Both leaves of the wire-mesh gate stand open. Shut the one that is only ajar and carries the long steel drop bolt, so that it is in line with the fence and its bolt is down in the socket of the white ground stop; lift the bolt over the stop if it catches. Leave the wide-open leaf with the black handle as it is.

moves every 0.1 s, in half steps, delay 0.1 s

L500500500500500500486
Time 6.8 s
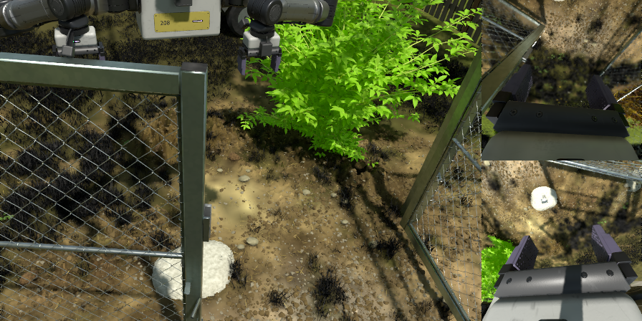C541 R403639492500600500405500468094e342624536 L522646523500600500595500532094e573618584

R500502503 L503502500501498501500
R499504504500498500500 L507504501504496504500e506494508
R498510511501496501500e491490508 L517510505509490511500e511490512
R497516516503494503500e484484512 L527514508514482518500e518504519
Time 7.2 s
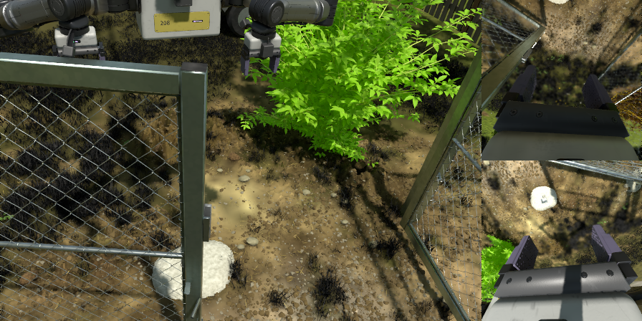C541 R403640493500600500405500467094e341624536 L523646523498600502594501534080e573618585

R496522523506494502500e482484514 L540518512519472527500e527520527
R495530530506492502500e482496514 L551522515525464535500
R494532534506490502500e482502514 L559518515525458541500
R494534534506488502500 L560514513525456541500
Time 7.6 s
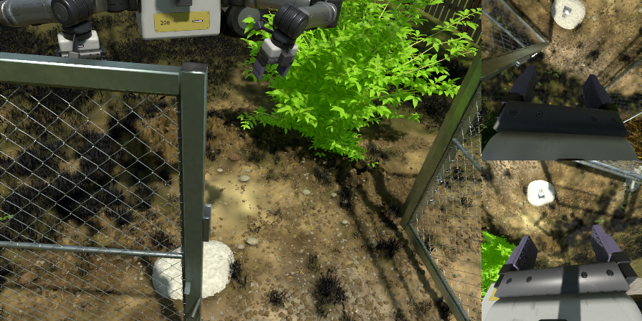C541 R402645498498600503407499462094e338622539 L532650526474596514582514555080e579621590

R494532534507490504500 L562510512522456541500
R494534534507490504500 L566506510521456543500
R494534534506490502500 L570502509519454541500
R492534536506488502500 L573498508518452540500
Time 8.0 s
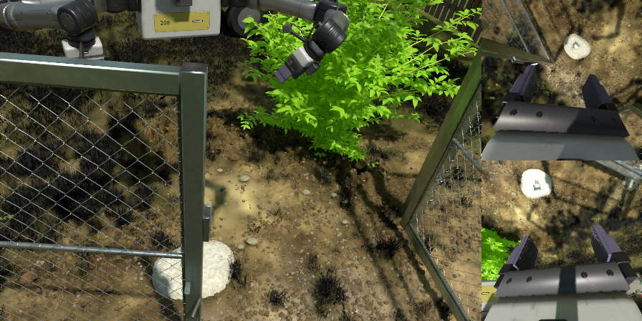C541 R401652505495600508411499455094e335624542 L546652528442580515554524581080e586629599

R492532536507488504500 L578496508517452542500
R494532534507490504500 L584494508515452543500
R494534534507490504500 L591490509512450540500
R494534534506490502500 L598488510512448540500
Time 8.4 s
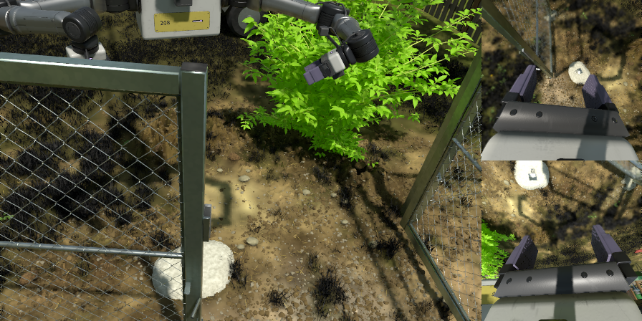C541 R399659513492599512415499448094e332627544 L563651530418557498514524596080e592635610

R494534534506490502500 L606488514509448541500
R494532534507488504500 L610486518507448541500
R494532534507488504500 L618484524505448539500
R494532534504490504500 L625484531504448538500
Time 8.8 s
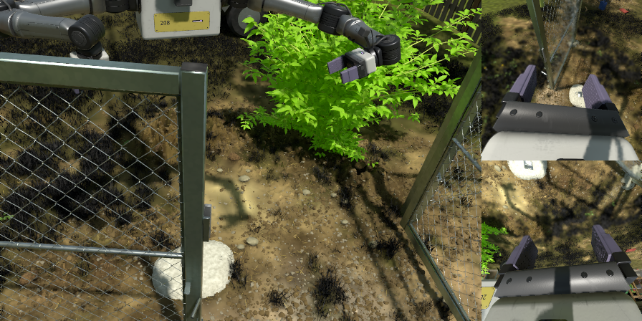C541 R398667520488598515419499441094e329629546 L586648533411532467470515594080e596639622

R495528530504492504500 L617486531502452534500
R494524524506492502500 L598488531500462530500
R495516517504494501500 L572490524500472521500
R498512511501496501500 L546494517499482513500
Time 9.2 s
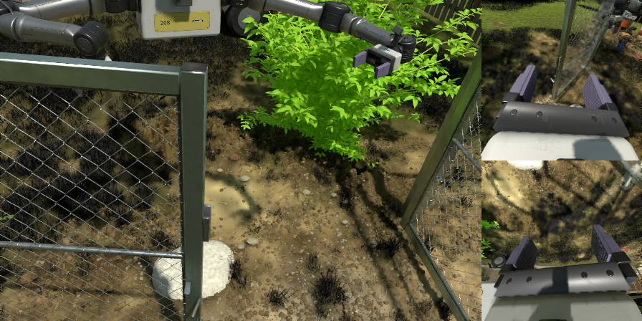C541 R397672526485597518423500436094e328631548 L609645540421512440440502580080e598642633

R500506506 L522498509500490506500
L507500504
hold
R500500500
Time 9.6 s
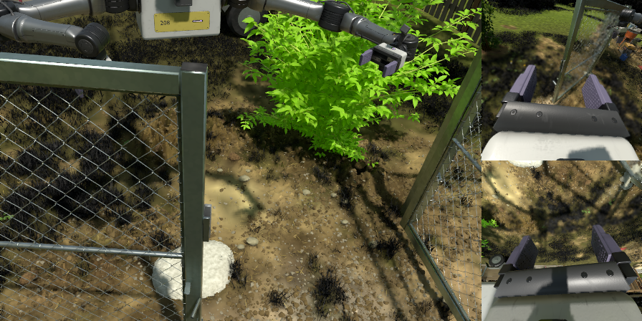C541 R397673527484597518424500435094e328632548 L614644542424509435435500576080e599642636

hold
R500502500 L499502499
R500510500e500504500 L499510499e501504499
R500520500e500516500 L500520500e501514499
R500528500e500528500 L501530501e500526500
R499536501e500534500 L500538500e500534500
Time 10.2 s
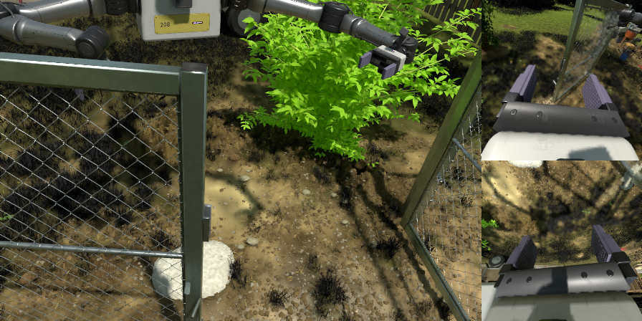C541 R397676527484597518424500435094e328633548 L614647541424509435435500576080e599643636

R500546500e500540500 L499546499e500540500
R500548500e500544500 L500548500e500544500
R500546500e500544500 L500546500e500544500
R500544500e500544500 L500544500e500544500
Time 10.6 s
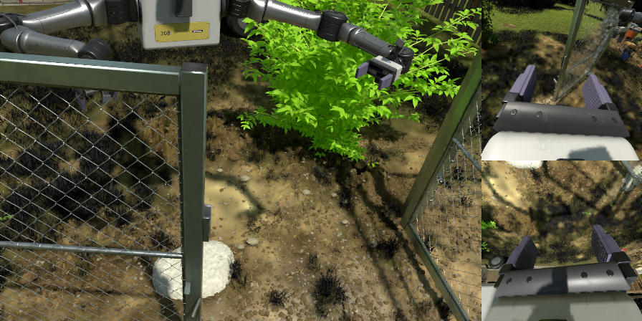C541 R397686527484597518424500435094e328642548 L614657541424509435435500576080e599651636

R500544500e500544500 L500542500e500544500
R500542500e500544500 L500542500e500544500
R500542500e500544500 L500542500e500544500
R500544500e500544500 L500544500e500546500
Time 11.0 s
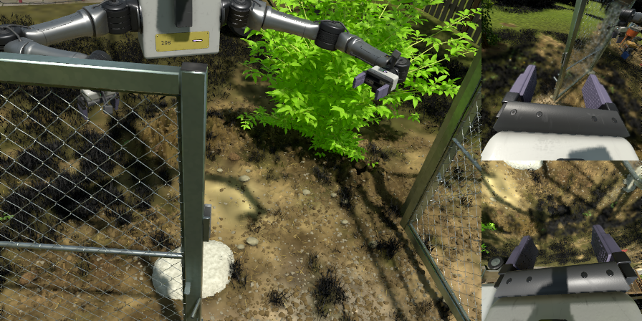C541 R397695527484597518424500435094e328651548 L614666541424509435435500576080e599661636

R500546500e500546500 L500546500e500546500
R500544500e500546500 L500546500e500546500
R500546500e500546500 L500546500e500546500
R500546500e500546500 L500546500e500546500
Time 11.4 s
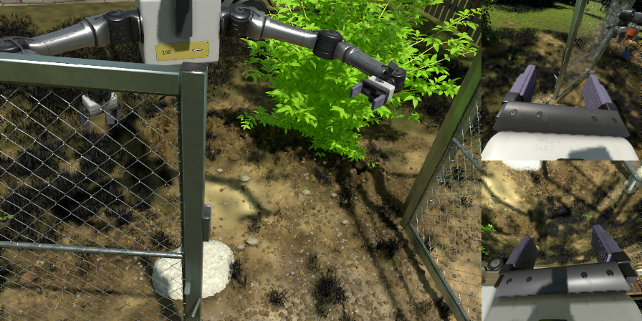C541 R397705527484597518424500435094e328661548 L614676541424509435435500576080e599670636

R500546500e500546500 L500544500e500544500
R500544500e500544500 L500544500e500544500
R500542500e500544500 L500544500e500544500
R500542500e500544500 L500544500e500544500
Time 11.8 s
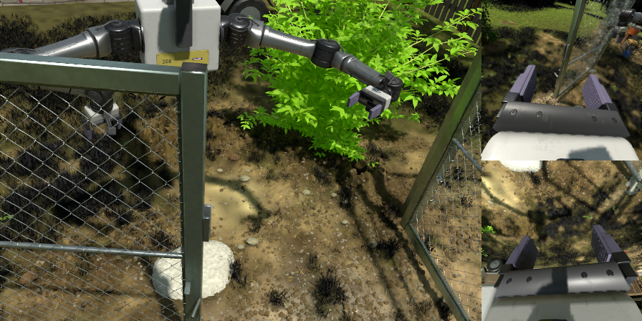C541 R397715527484597518424500435094e328670548 L614686541424509435435500576080e599680636

R500544500e500544500 L500544500e500544500
R500544500e500544500 L500544500e500544500
R500542500e500542500 L500542500e500544500
R500544500e500542500 L500544500e500544500
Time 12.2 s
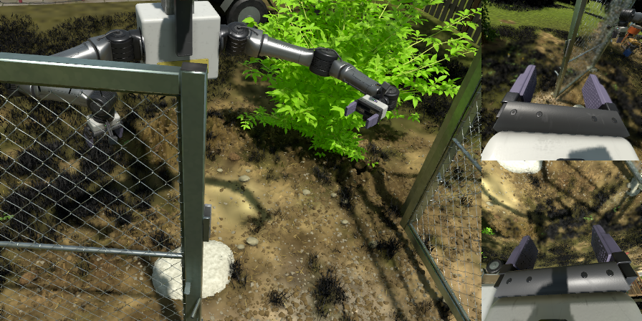C541 R397724527484597518424500435094e328680548 L614695541424509435435500576080e599689636

R500544500e500544500 L500542500e500542500
R500540500e500544500 L500540500e500542500
R500534500e500540500 L500532500e500538500
R500524500e500532500 L500526500e500532500
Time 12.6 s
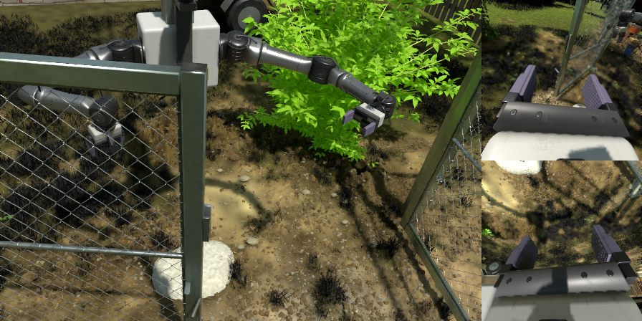C541 R397733527484597518424500435094e328689548 L614704541424509435435500576080e599699636

R500514500e500518500 L500516500e500520500
Le501510499
hold
hold
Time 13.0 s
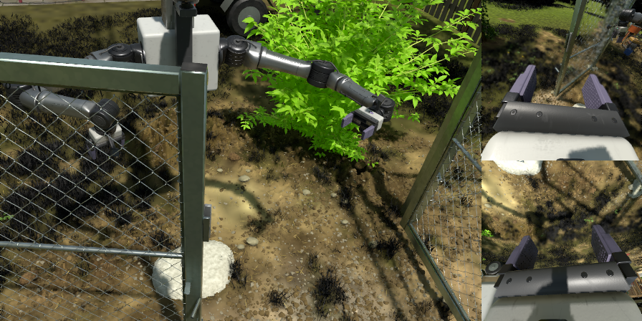C541 R397735527484597518424500435094e328694548 L614706541424509435435500576080e599703636

hold
R500502500
B500500499
B500500492
B500500481
B500500468
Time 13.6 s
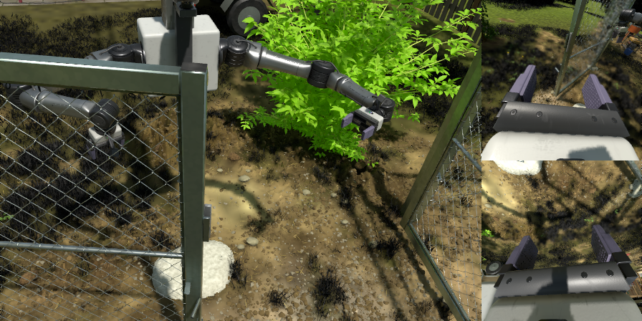C541 R396735528484597518424500436094e327694549 L613706540424509436435500576080e599703635

B500500457
B499500447
B499500438
B499500431
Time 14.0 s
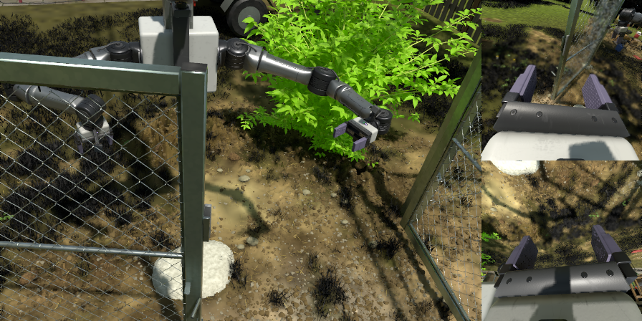C541 R383735535487597520416500445094e317694564 L600706521417509445445500584080e597703617

B500500426
B500500423
B499500421
B499500421
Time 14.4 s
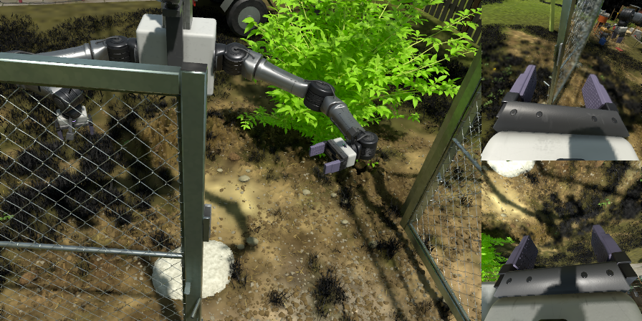C541 R362735551491597522407500464094e303694594 L571706492407509464464500593080e589703586

B499499423
B500499428
B499500434
B499500443
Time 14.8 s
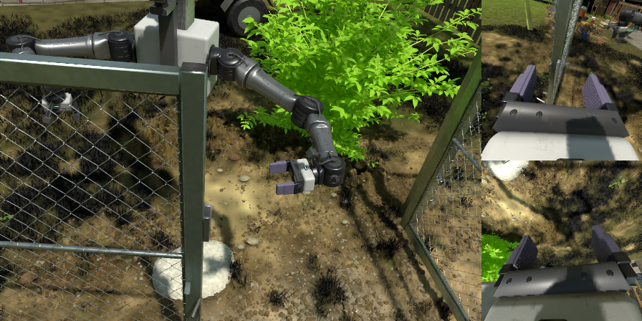C541 R343735574496597524401500486094e296694629 L533706468401509486486500599080e572703556

B500500452
B500500462
B500500473
B500500486
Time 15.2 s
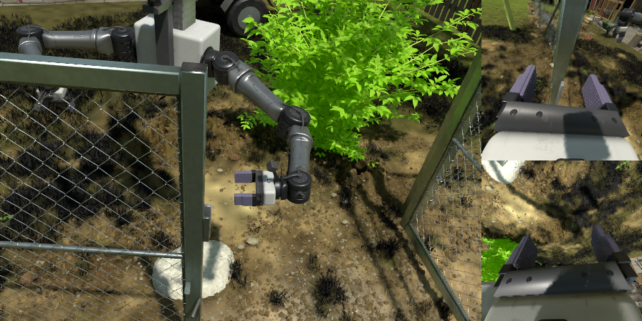C541 R334735590500597524400500501094e296694651 L507707458400509501501500600080e559703539

hold
hold
hold
hold
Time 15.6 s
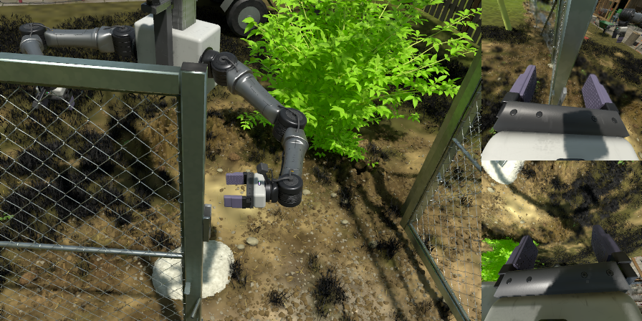C541 R333736593501597524400500504094e296694655 L503706456401509503503500600080e556703536

hold
L490500502
L479500503
L461500505
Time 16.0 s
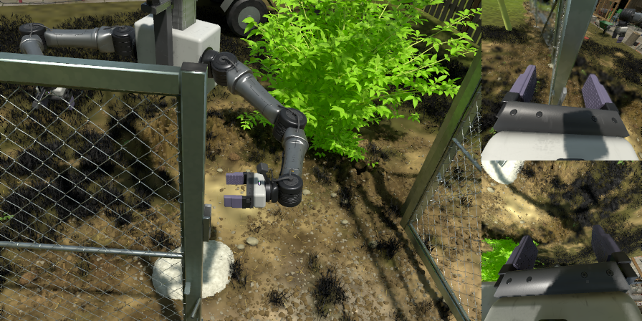C541 R333736593501597524400500504094e296694655 L502706457400509503503500600080e556703536

L444500509
L433500510
L430500510500500500460
L434500508499500501460
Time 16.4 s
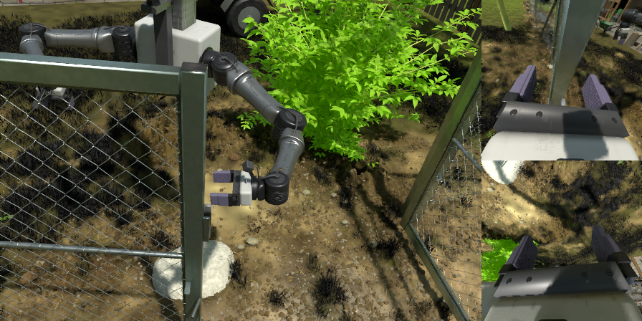C541 R333736593501597524400500504094e296694655 L491707458401509504504500600080e556704536

L440500508499500501460
L454500507
L469500505500500500462
L487500502
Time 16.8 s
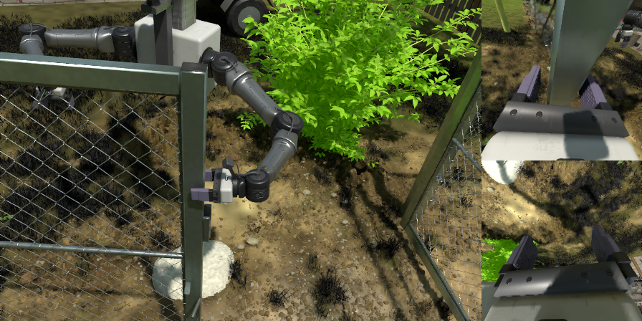C541 R333736593501597524400500504094e296694655 L478706460400509503504500600062e553706535

hold
L500500500
hold
L501500508500500500500
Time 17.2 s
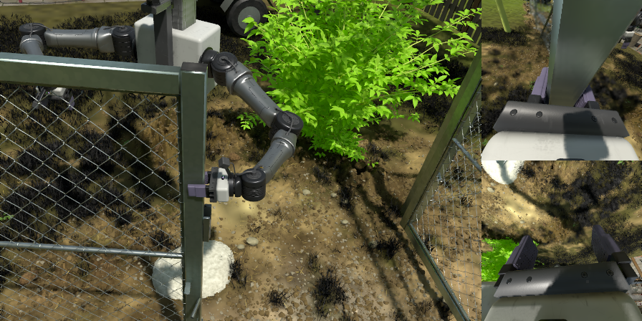C541 R333736593501597524400500504094e296694655 L477706460400509503503500600040e553706535

L500500516
L499500531500498500490
L500500543500498500500
L496500558500496500500
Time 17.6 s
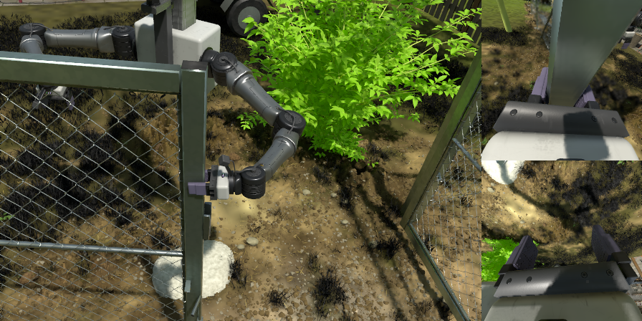C541 R333736593501597524400500504094e296694655 L477706463400509502502500600040e556706537

L497500570500496500500
L496500582500494500500
L495500590500494500500
L493500593500494500500
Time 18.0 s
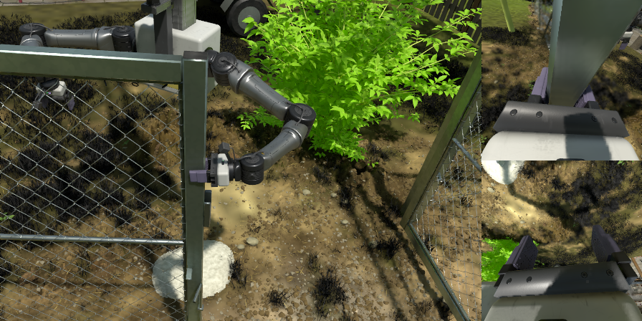C541 R333736593501597524400500504094e296694655 L476706477400509497497500600040e567703547

L491500591500494500500
L491500591500494500500
L488500591500494500500
L488500591501494499500
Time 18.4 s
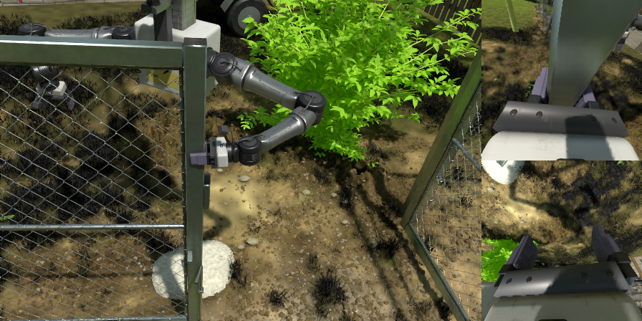C541 R333736593501597524400500504094e296694655 L474706497401508492492500600040e577696559

L487500590501494499500
L488500583500494500500
L489500573500494500500
L491500559500496500500e513488528
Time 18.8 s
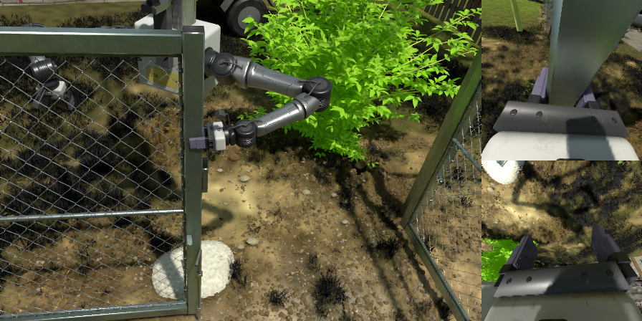C541 R333736593501597524400500504094e296694655 L471706516401509486486500599040e582688569

L494500546500498500500e510496522
L498500530500498500500
L500500518
hold
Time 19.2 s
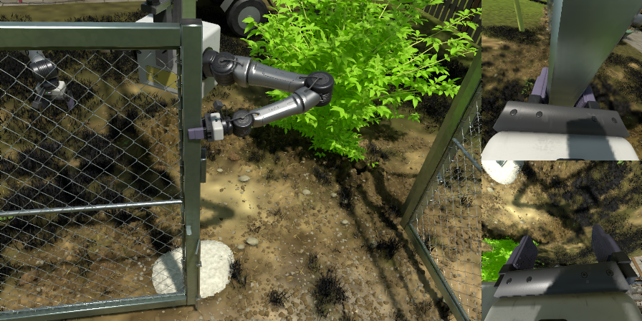C541 R333735593501597524400500504094e296694655 L469706527402509483483500598040e584686573

hold
hold
L504500498500500500520
hold
hold
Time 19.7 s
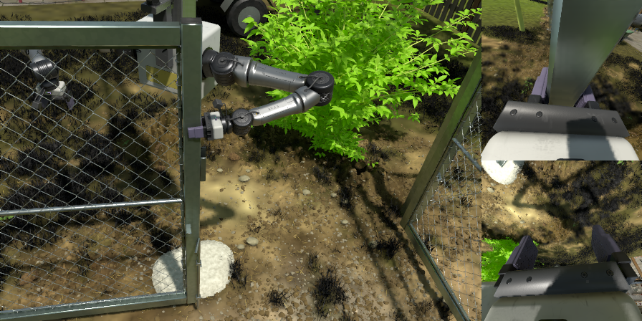C541 R333735593501597524400500504094e296694655 L469706528402509483483500598040e585686574

hold
hold
hold
hold
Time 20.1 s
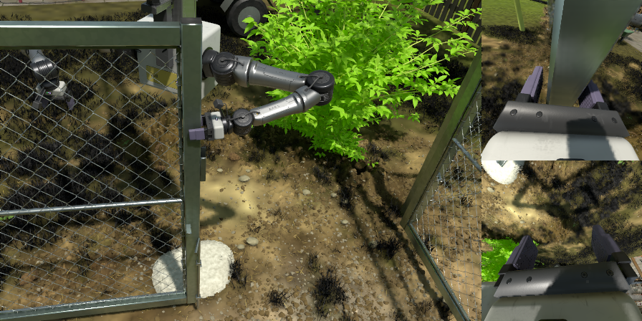C541 R333736593501597524400500504094e296694655 L469707528402509483482500598060e585686574

hold
L507500501500500500510
L519500503
L537500506
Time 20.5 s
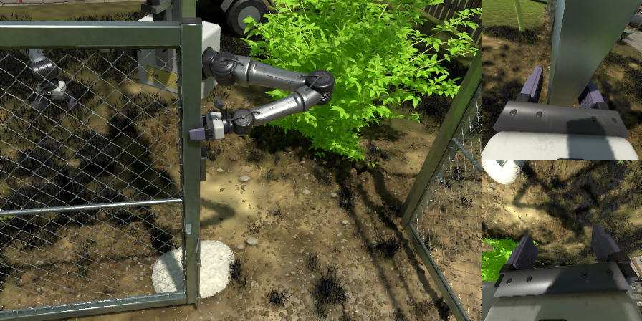C541 R333736593501597524400500504094e296694655 L470706528402509483483500598060e585685575

L560500511
L577502512501500501500
L583508512504500501500
L573526506510498498485
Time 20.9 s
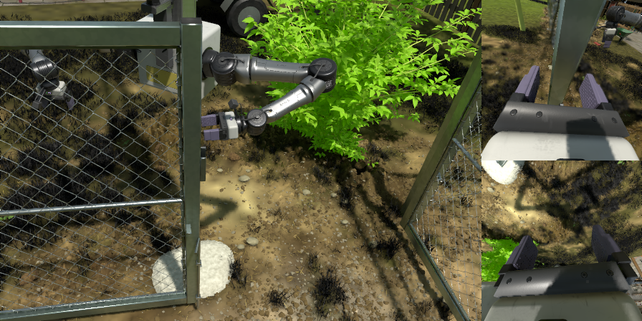C541 R333736593501597524400500504094e296694655 L483707530402509482482499598070e588679586

L552550498518496495500
L533574490527494494500
L516592482532492494500
L507602477535492494500
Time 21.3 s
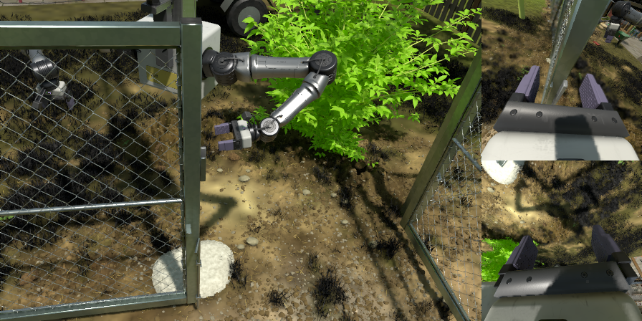C541 R333736593501597524400500504094e296694655 L494719529403514481479485597067e589675592

L504606477536492492500
L506606478538490491500
L506606478538490491500
L506604478536490492500
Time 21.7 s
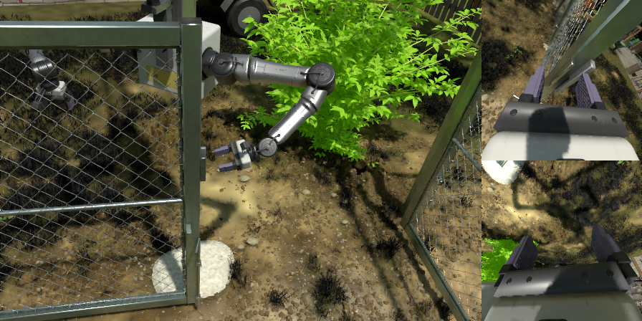C541 R333736593501597524400500504094e296694655 L495741524405525480471461588055e587681581

L506604478536490492500
L506604478538490491500
L506604478538490491500
L506604478536490492500
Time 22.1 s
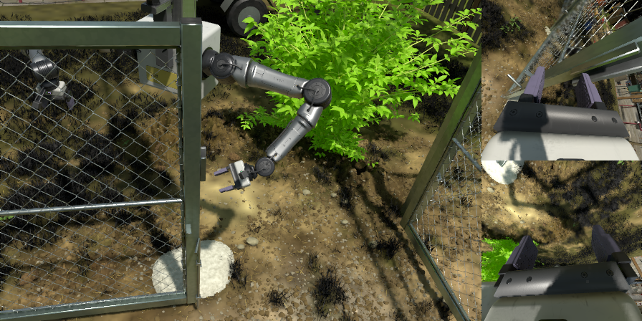C541 R333736593501597524400500504094e296694655 L496763520408535482463441572055e583690570

L506604481536490492500
L506606481536490492500
L507604480536490492500
L506604478538492491500
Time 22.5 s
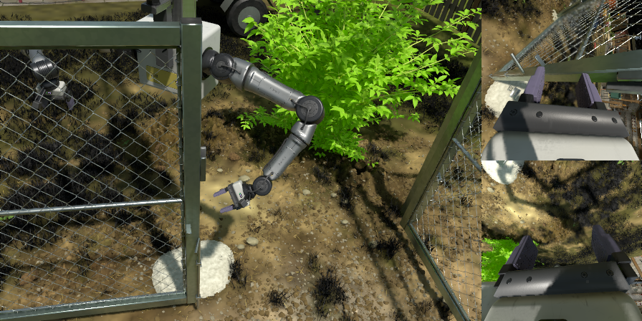C541 R333736593501597524400500504094e296694655 L497786515411544486455426551055e578703562

L507604480538492491500
L504602480536490492500
L506602481536490492500e447560461
L506600481535490491500e441558461
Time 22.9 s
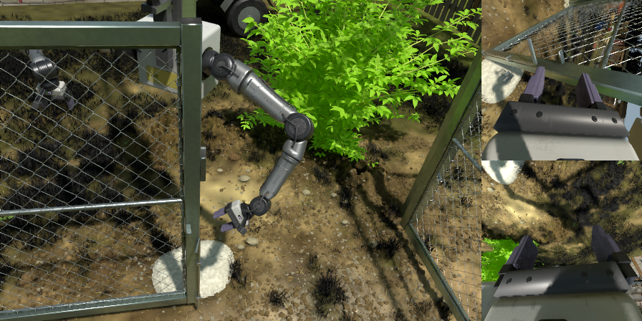C541 R333736593501597524400500504094e296694655 L499808511415552494449418526055e569717554

L504592480532492491500e440558465
L505576486527492494500e448552478
L505552491518494495500
L504528496510498495500
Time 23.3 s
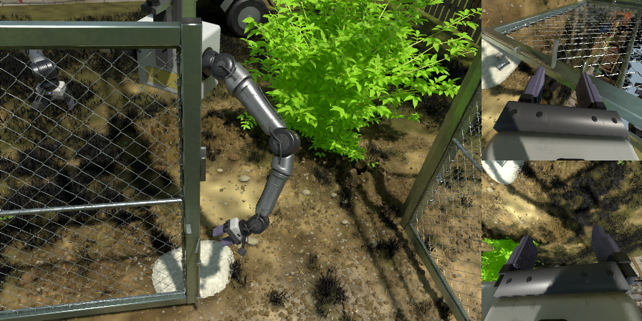C541 R333735593501597524400500504094e296694655 L500826508417556501444417504055e557730547

L501512499504500498500
hold
L500500500
hold
L496502499
